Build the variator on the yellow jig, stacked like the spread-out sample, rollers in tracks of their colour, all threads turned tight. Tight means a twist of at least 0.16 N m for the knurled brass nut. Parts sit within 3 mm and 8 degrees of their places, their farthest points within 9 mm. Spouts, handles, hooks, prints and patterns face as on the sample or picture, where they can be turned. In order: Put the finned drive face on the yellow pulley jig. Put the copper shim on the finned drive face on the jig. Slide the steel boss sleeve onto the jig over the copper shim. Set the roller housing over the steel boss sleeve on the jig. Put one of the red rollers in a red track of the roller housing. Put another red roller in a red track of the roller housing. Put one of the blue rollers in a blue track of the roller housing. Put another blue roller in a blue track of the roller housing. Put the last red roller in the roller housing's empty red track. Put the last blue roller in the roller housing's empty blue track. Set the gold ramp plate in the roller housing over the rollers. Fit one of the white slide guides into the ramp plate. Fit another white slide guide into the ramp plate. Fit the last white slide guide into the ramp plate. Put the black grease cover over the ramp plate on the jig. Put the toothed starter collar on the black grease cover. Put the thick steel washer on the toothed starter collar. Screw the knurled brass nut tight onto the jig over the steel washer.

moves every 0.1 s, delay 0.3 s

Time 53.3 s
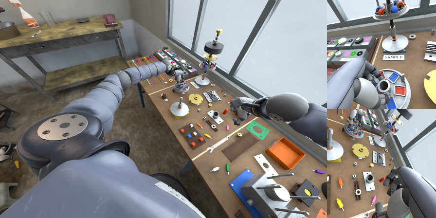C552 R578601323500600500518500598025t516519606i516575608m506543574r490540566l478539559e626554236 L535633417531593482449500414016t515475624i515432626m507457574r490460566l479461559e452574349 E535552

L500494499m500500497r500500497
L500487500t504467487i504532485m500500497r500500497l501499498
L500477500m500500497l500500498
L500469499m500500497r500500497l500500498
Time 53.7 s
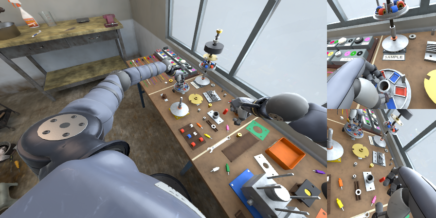C552 R578601323500600500518500598025t516519606i516575608m506543574r490540566l478539559e626554236 L535633417531593482449500414013t515473624i517435625m507457571r490460563l479461557e452574349 E535552

L499462497m500500497l500500498
L499459494m500500497r500499497l500499498
L497461480
L494467466m500499497r500499498l500499498
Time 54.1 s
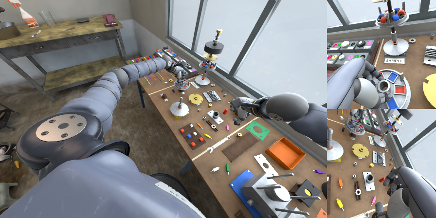C552 R578601323500600500518500598025t516519606i516575608m506543574r490540566l478539559e626554235 L535623417531593482449500414013t516474624i515435625m507456567r490460560l479460554e449569350 E535552

L492473456e463485494
L492478452e466486493
L492481450m500499499r500499499l500499499e470489492
L493482450
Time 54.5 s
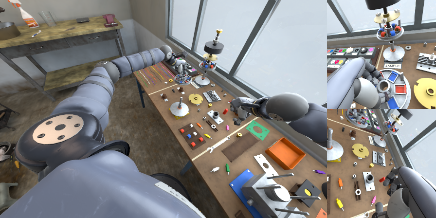C552 R578601323500600500518500598025t516519606i516575608m506543574r490540566l478539559e626554235 L533608407531593482449500414013t516473624i515435625m507456564r490459557l478459552e436562349 E535552

L493481451
L492483451r499499499
L492491452
L493504456
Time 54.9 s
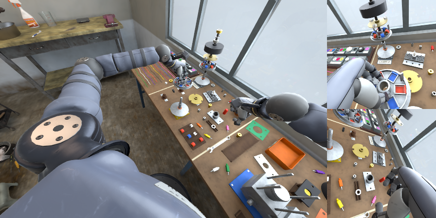C552 R578602323500600500518500598025t516519606i516575608m506543574r490540566l478539559e626554235 L530600386531593482449501414013t516473624i515435625m507455562r490458556l478458551e424559345 E535552

L496520472
L498533488
L500537497e500509499
L501534500e501507500
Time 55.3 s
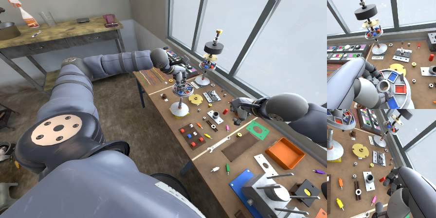C552 R578601323500600500518500598025t516519606i516575608m506543574r490540566l478539559e626554236 L526599367531593482449501414014t516474624i515435625m507455562r490457556l478458551e418559343 E535552

L500524500
L500515499
L500507499
hold
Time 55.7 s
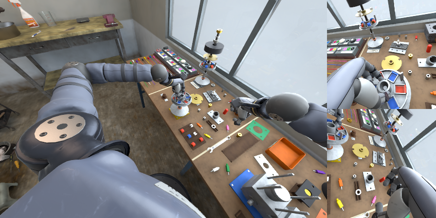C552 R578601323500600500518500598025t516519606i516575608m506543574r490540566l478539559e626554235 L526614365531593482449500414013t516473624i515435625m507455562r490457556l478458551e418562342 E535552

hold
hold
hold
hold
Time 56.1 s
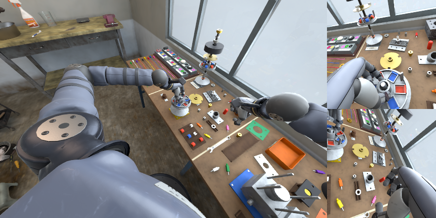C552 R578601323500600500518500598025t516519606i516575608m506543574r490540566l478539559e626554235 L526617365531593482449500414013t516473624i515435625m507455562r490457556l478458551e419563342 E535552

L499498500
hold
hold
hold
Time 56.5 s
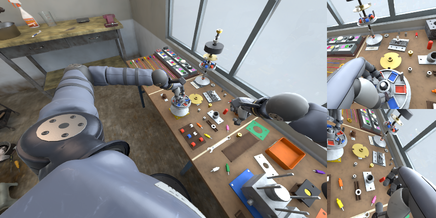C552 R578601323500600500518500598025t516519606i516575608m506543574r490540566l478539559e626554236 L526617365531593482449500414013t516473624i515435625m507455562r490457556l478458551e419563342 E535552

L501500500501504500500
L501502501501508500500
L501505501501507500500
L500508500500504500500
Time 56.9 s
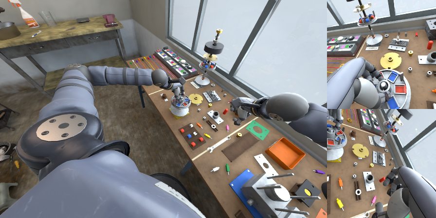C552 R578601323500600500518500598025t516519606i516575608m506543574r490540566l478539559e626554236 L526617365531593482448500414013t516473624i515435625m507455562r490457556l478458551e419563342 E535552

L500514499
L500517500
L500518500
L500517499
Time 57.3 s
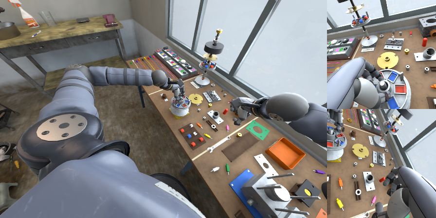C552 R578601323500600500518500598025t516519606i516575608m506543574r490540566l478539559e626554236 L527621366529594480441501419013t516473624i515435625m507455562r490457556l478458551e419564342 E535552

L500512499
L500508500
hold
hold
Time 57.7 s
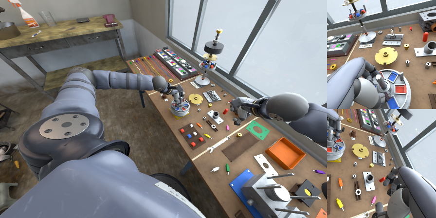C552 R578601323500600500518500598025t516519606i516575608m506543574r490540566l478539559e626554235 L527628365529594479441500419013t516473624i515435625m507455562r490457556l478458551e420567342 E535552

hold
L500499499t501483495i503517495
Lt500501500i500501500
Lt500501500i500499500
Lt500502500i500498500
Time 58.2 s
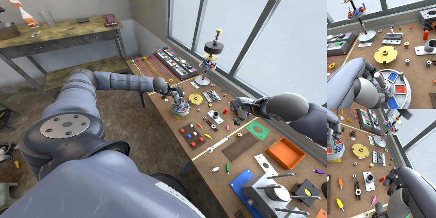C552 R578601323500600500518500598025t516519606i516575608m506543574r490540566l478539559e626554236 L527629366529594480441501419014t516474624i515435625m507455562r490457556l478458551e420568342 E535552

Lt500503500i500497500
Lt500507500i500493500m500501503r500501502l500501501
Lt500505500m500501506r500502506l501503503
Lr500501505l500501504
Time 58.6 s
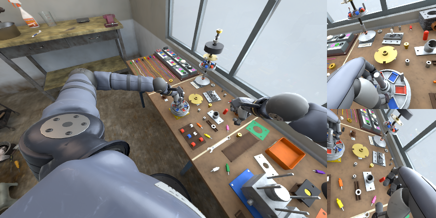C552 R578601323500600500518500598025t516519606i516575608m506543574r490540566l478539559e626554236 L527629366529594480441501419018t516477624i515432625m507455562r490457556l478458551e420568342 E535552

Lt499500500m499500506l501501503
Lm499500505r500500502l501501505
L500498500m500501505r500500502
L500492500t500499500m500500502r500500502l500500504
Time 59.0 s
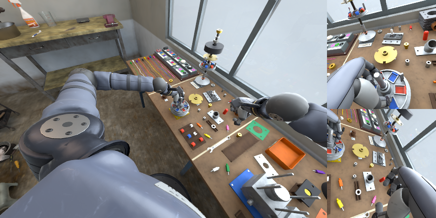C552 R578601323500600500518500598025t516519606i516575608m506543574r490540566l478539559e626554236 L527629366529594480441501419026t516482624i515426625m507456568r490459561l478460554e420567342 E535552

L500488500m500500502r500500502l500500502
L499487500r500500502
L499490500r500500502
L500495500
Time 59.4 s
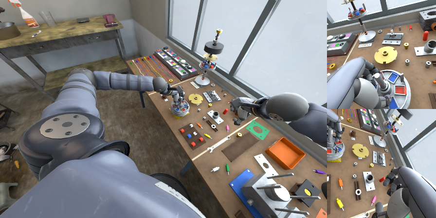C552 R578601323500600500518500598025t516519606i516575608m506543574r490540566l478539559e626554236 L527627366529594480441501419025t515481624i515426625m506456573r490459563l478461559e420567342 E535552

Lr500501501
hold
hold
hold
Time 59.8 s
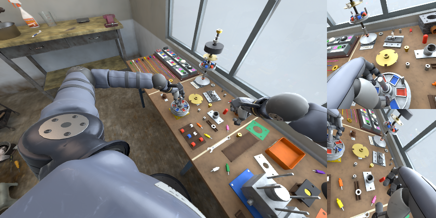C552 R578601323500600500518500598025t516519606i516575608m506543574r490540566l478539559e626554236 L526624366529594480441501419025t515481624i515425625m506456574r490459565l478461560e419566342 E535552

R504496497 L500494499502500502500t500496500i500504500
R509492493 L501487499503500504500t500495500i500505500
R520488485 L506476495506499508500i500505500
R530486478 L512471489508499513500t500501500i500501500e524490513
R539484472 L525481477511499516500t501492498i501509498m500500499r500500499l501500499e545494519
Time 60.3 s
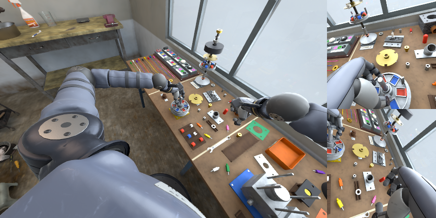C552 R579601322500600500518500598025t516519606i516575608m506543574r490540566l478539559e626554235 L526623366528594481441501419024t515480624i515426625m506456574r490460566l478461560e420565342 E535552

R542482470 L536496468512498518500t500498500i500502500m500500501r501500500l501500500e566500521
R540483472 L537504467513498519500t501491498i501509498m500500499r500500499l500500499
R535485476 L532504472513498519500t499501501i499498501m500500501r500500501l500500501
R524491483 L520505481510498514500t500494499i500507499m500500499r500500499l500499499
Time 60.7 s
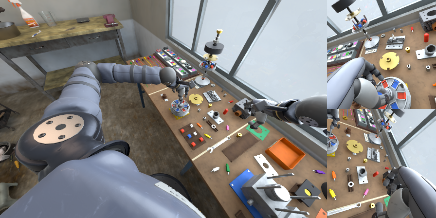C552 R593594312500600500518500598025t516519606i516575608m506543574r490540566l478539559e631551216 L533614360509599494442500418013t516473623i516434625m506456574r490460565l479461559e438563350 E535552

R513496490 L510505489506499509500t499504501i499496501m500500501r500500501l500500501
R505499496 L503503496
L500501500501500502500
hold
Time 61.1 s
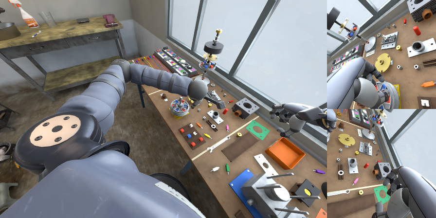C552 R605589304500600500518500598025t516519606i516575608m506543574r490540566l478539559e631550205 L543615350487599509445500417009t515471624i515436625m506457574r490460566l479461559e459564352 E535552

L500500500500500500500
Li500499500
B500500493
B500500481
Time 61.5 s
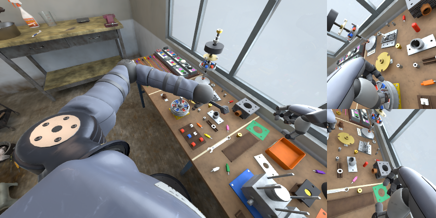C552 R607589302500600500518500598025t516519606i516575608m506543574r490540566l478539559e632550203 L544616349482598512445500417014t515474624i515433625m506456575r490460566l478461560e463564351 E535552

R500500499 L501500499 B500500466
B500500453
R502500498 B500500442
L501500499 B500500434
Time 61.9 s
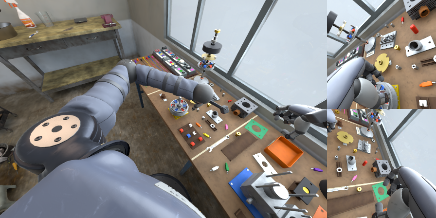C552 R607589302500600500518500598025t516519606i516575608m506543574r490540566l478539559e632550203 L544616349483598512445500416015t515474624i515433625m506456575r490460566l478461560e463564351 E535552

R500500499 B500500429
R500500499 B500500426
B500500425
L501499499 B500500428
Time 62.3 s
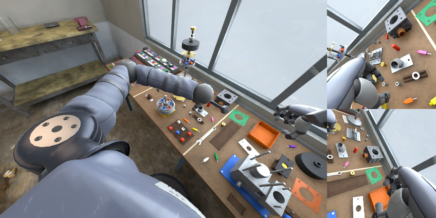C552 R607589302500600500518500598025t516519606i516575608m506543574r490540566l478539559e631550199 L545616349483598512445500417015t515474624i515432625m506456575r490460566l478461560e467564352 E535552

B500500434
B500500442
L498500501 B500500451
B500500463
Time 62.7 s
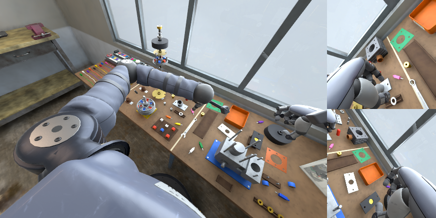C552 R607589302500600500518500598025t516519606i516575608m506543574r490540566l478539559e632550203 L545616349482598512445500417015t515474624i515432625m506456575r490460566l478461560e463564352 E535552

R499500501 L498500501 B500500477
B499500492
R498500502 L498500501 B492500506
B479500519
